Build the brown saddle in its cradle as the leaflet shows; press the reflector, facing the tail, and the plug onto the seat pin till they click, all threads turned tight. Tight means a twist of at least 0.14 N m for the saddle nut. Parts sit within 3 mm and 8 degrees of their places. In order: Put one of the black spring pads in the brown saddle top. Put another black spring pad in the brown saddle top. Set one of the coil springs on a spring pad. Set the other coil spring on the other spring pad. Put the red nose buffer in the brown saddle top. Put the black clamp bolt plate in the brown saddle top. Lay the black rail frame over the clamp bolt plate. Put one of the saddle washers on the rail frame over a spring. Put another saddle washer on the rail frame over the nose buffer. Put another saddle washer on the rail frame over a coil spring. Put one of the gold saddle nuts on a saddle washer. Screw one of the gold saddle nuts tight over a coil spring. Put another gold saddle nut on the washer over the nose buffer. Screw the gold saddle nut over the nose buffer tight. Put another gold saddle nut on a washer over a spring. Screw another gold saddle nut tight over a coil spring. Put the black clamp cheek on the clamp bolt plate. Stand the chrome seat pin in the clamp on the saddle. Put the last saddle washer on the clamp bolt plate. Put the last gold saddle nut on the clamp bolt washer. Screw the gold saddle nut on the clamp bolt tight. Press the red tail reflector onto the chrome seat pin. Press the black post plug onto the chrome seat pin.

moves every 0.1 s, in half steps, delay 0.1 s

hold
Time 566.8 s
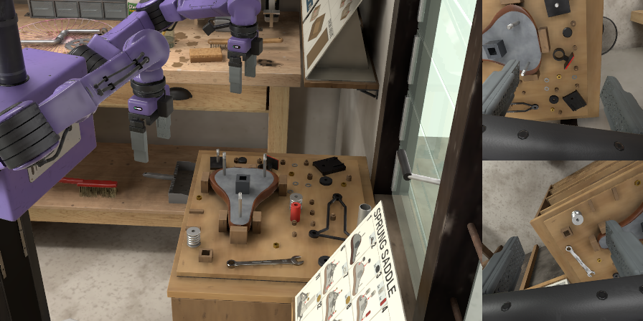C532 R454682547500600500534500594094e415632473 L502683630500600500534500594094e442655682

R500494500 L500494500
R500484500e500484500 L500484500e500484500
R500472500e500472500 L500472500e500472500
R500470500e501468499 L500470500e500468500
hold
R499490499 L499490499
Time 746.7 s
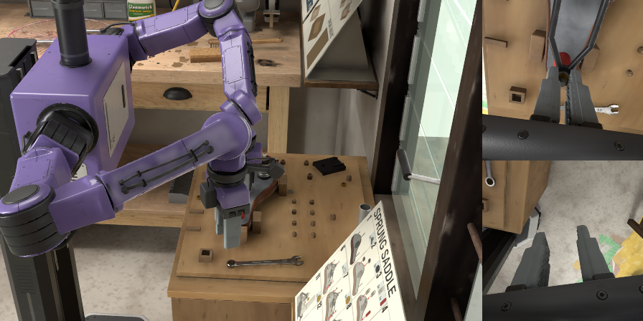C532 R495694486500600500536500407034e423653446 L501722561500600500600500497012e488641639

L500500500500586500500
L501500501500616500500
L501500501500636500500
L501500501500644500500
L501500501500648500500
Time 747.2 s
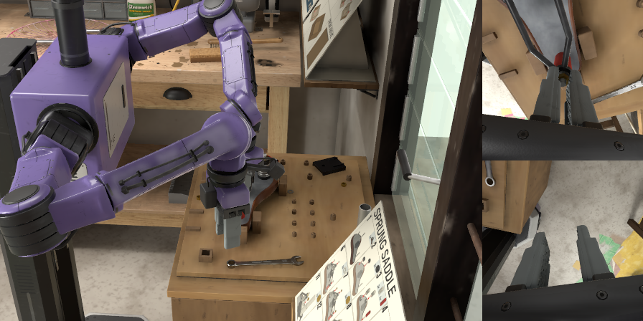C532 R495694486500600500536500407034e423653446 L501722561500600500578500437012e488641639

L500500500500648500500
L500500500500650500500
L500500500500650500500
L500500500500650500500
L500500500500650500500
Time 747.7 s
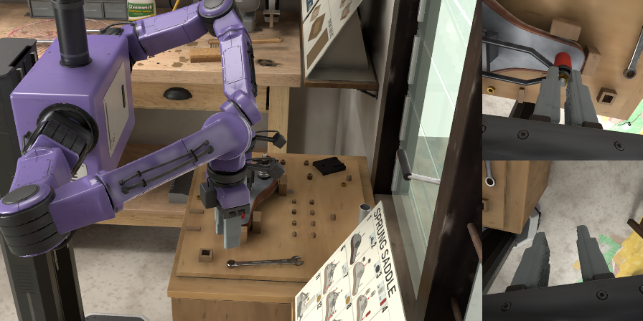C532 R495694486500600500536500407034e423653446 L501722561500600500500500400012e488640639

L500500500500650500500
L500500500500650500500
L500500500500650500500
L500500500499650501500
L500500500499650501500
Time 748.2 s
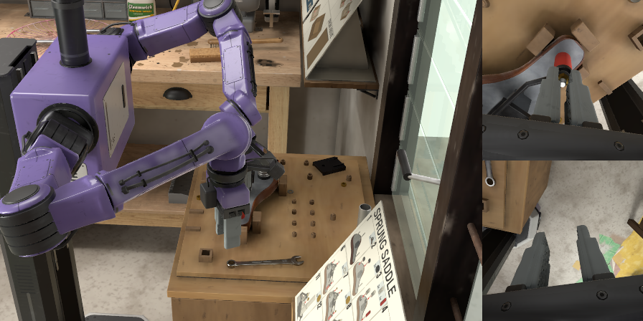C532 R495694486500600500536500407034e423653446 L501722561500600500410501456012e488640639

L500500500499650501500
L500500500500650500500
L500500500500650500500e497494500
L500500500500650500500
L500500500500650500500
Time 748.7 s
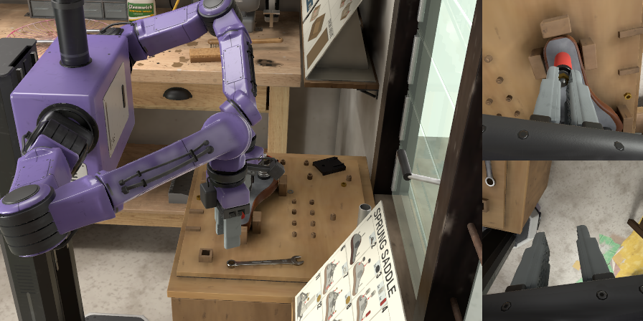C532 R495694486500600500536500407034e423653446 L501722561500600500415500552012e488640639

L500500500500650500500
L500500500500650500500
L500500500500650500500
L500500500500646500500
L500500500500628500500
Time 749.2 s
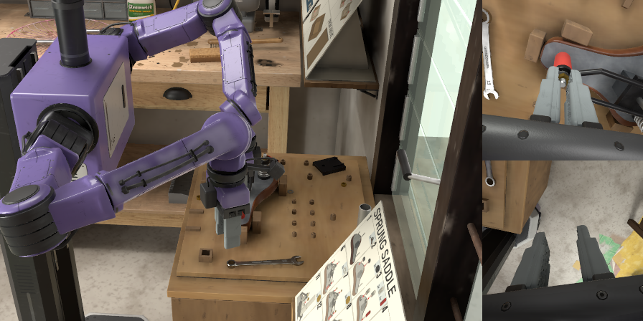C532 R495694486500600500536500407034e423653446 L501722561500600500499500600012e488640639

L500500500500602500500
L500500500500566500500
hold
hold
hold
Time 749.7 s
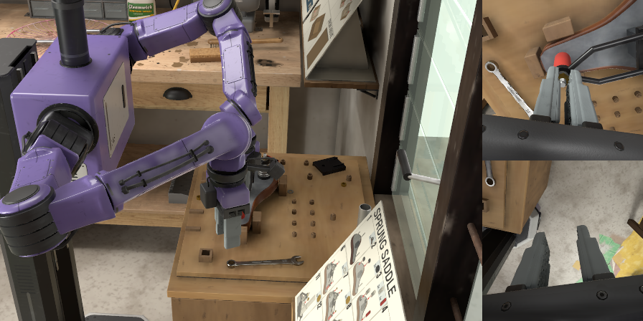C532 R495694486500600500536500407034e423653446 L501722561500600500552500586012e488640639

hold
hold
L500500500500500500510
L500500500500500500508
hold
hold
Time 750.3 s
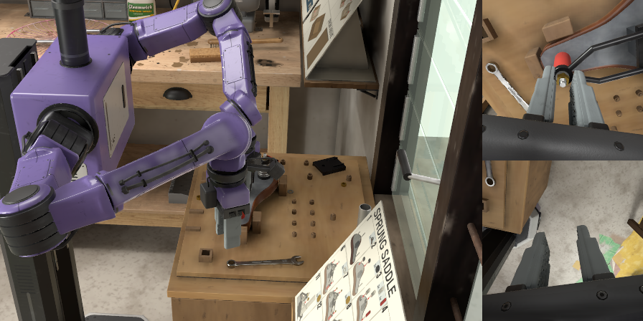C532 R495694486500600500536500407034e423653446 L501722560500600500553500585020e488640639

L500500500500496500500
L500500500500476500500
L500500500500448500500
L500500500500410500500e499496499
L500500500500376500500
L500500500500354500500
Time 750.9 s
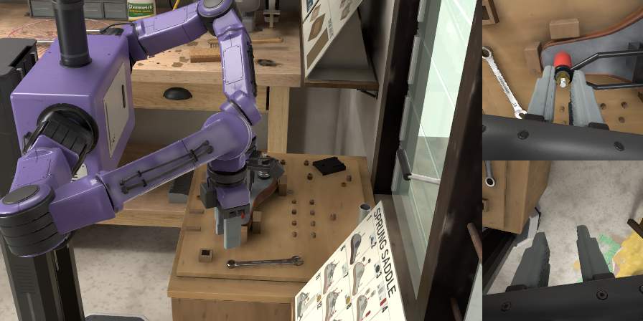C532 R495694486500600500536500407034e423653446 L501723560500600500525500597020e488640639

L499500501500344500500
L499500501500340500500
L501500501500338500500
L500500500500338500500
L500498500500338500500e499498501
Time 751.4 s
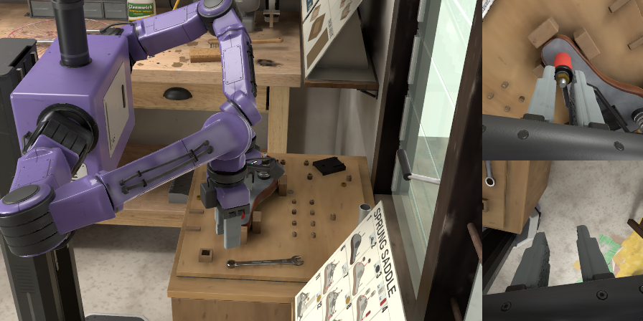C532 R495694486500600500536500407034e423653446 L501723561500600500429500570020e488640639

L500498500500338500500
L500498500500338500500
L500500500500338500500
L500500500500338500500
L500500500500336500500
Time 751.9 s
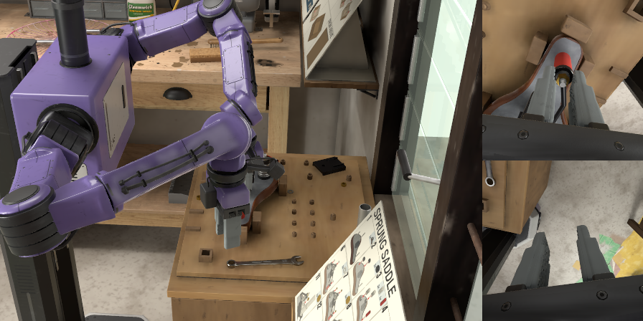C532 R495694486500600500536500407034e423653446 L501722560500600500405500469020e488640639

L500500500500336500500e499496499
L500500500501338499500
L499500501501338499500
L499500501501338499500
L499500501500338500500
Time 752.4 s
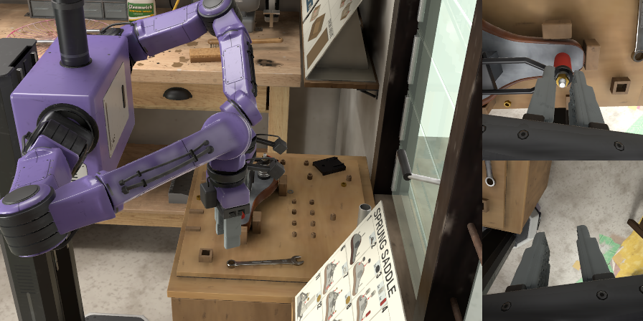C532 R495694486500600500536500407034e423653446 L501722560500600500484500401020e488640639

L500500500500338500500
L500500500500338500500
L500500500500338500500
L501500501500342500500
L501500501500362500500
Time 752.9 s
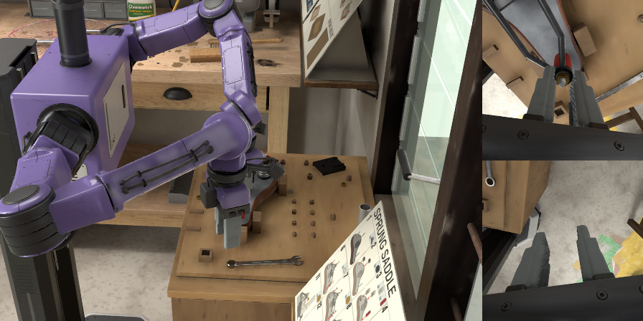C532 R495694486500600500536500407034e423653446 L501722560500600500580500440020e488641639

L501500501500388500500
L500500500500428500500
L500500500500462500480
hold
hold
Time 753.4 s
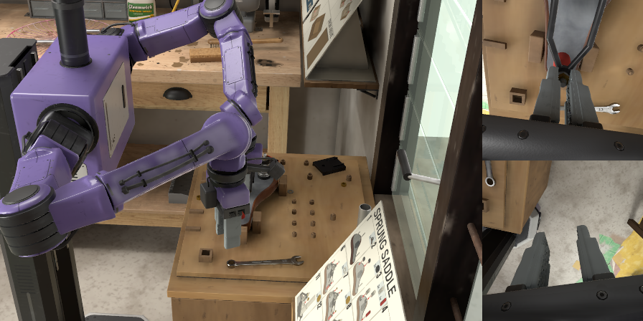C532 R495694486500600500536500407034e423653446 L501723561500600500600500496012e488641639

hold
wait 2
L499500501500522500500
L499500501500548500500
L499500501500586500500
L499500501500614500500
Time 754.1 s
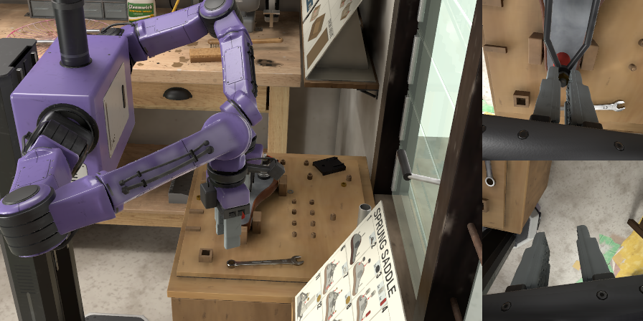C532 R495694486500600500536500407034e423653446 L501723561500600500599500483012e488641639

L500500500500634500500
L500500500500644500500
L500500500500648500500
L500500500500650500500
L500500500500650500500
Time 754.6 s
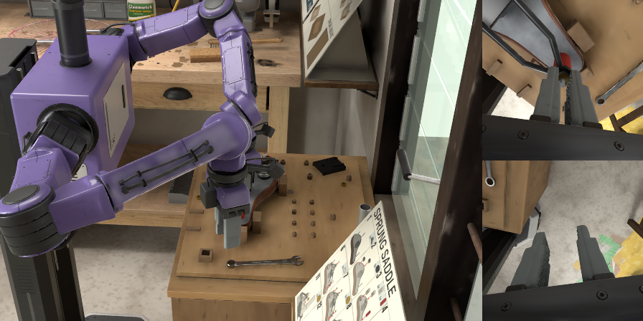C532 R495694486500600500536500407034e423653446 L501723561500600500547500412012e488641639

L500500500500650500500e497492497
L500500500500650500500
L500500500500650500500
L500500500500650500500
L500500500500650500500
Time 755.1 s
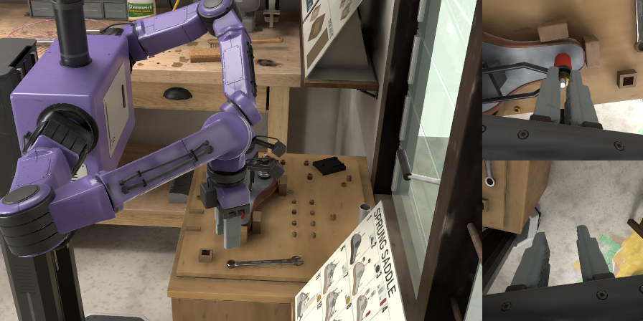C532 R495694486500600500536500407034e423653446 L501723561500600500451500413012e488640639

L500500500500650500500
L500500500500650500500
L500500500500650500500
L500500500500650500500
L500500500500650500500
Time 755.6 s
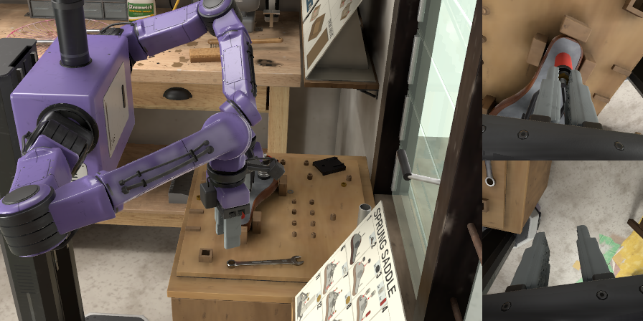C532 R495694486500600500536500407034e423653446 L501723561501600500400501495012e488640639

L500500500500650500500
L500500500500650500500
L500500500500648500500
L500500500500648500500
L500500500500650500500
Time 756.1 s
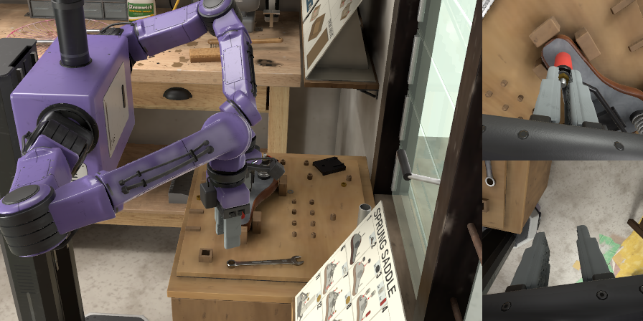C532 R495694486500600500536500407034e423653446 L501723561500600500442500582012e488640639

L500500500501650501500
L500500500501646501500
L500500500500628500500
L500500500500602500500
L500500500500566500500
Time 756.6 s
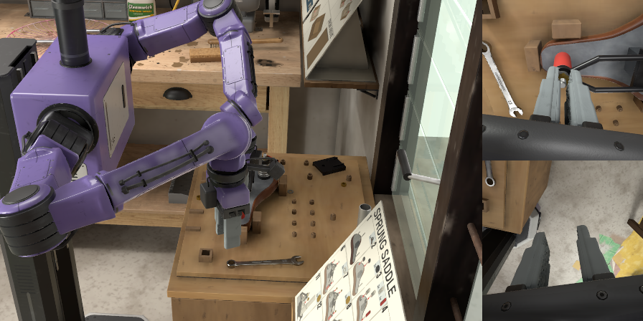C532 R495694486500600500536500407034e423653446 L501723561500600500533500594012e488640639

hold
L500500500500514500500
hold
hold
hold
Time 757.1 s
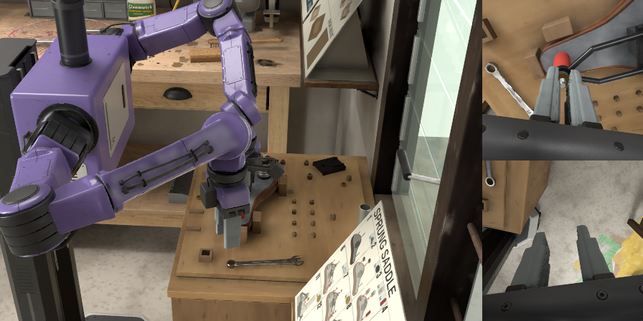C532 R495694486500600500536500407034e423653446 L501723561500600500553500585012e488640639

L500500500500500500510
L500500500500500500508
L500500500500496500500
L499500501500476500500e497494497
L499500501500448500500
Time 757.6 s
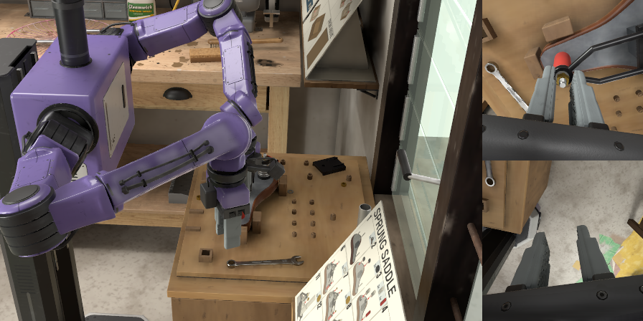C532 R495694486500600500536500407034e423653446 L501723560500600500552500586020e488640639

L499500501500410500500
L500500500500376500500
L500500500500354500500
L500500500500344500500
L500500500500340500500
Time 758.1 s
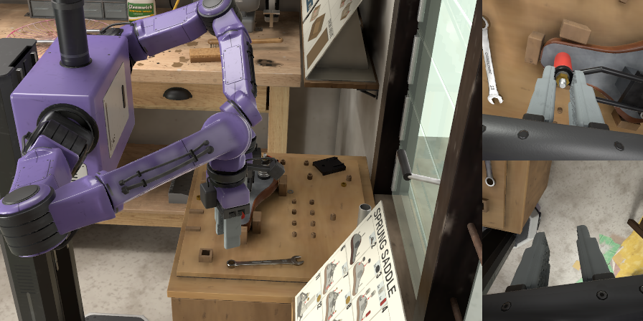C532 R495694486500600500536500407034e423653446 L501723561500600500486500599020e487640638

L500500500500338500500
L500500500500338500500
L500500500500338500500e499496501
L500500500499338499500
L500498500499338499500
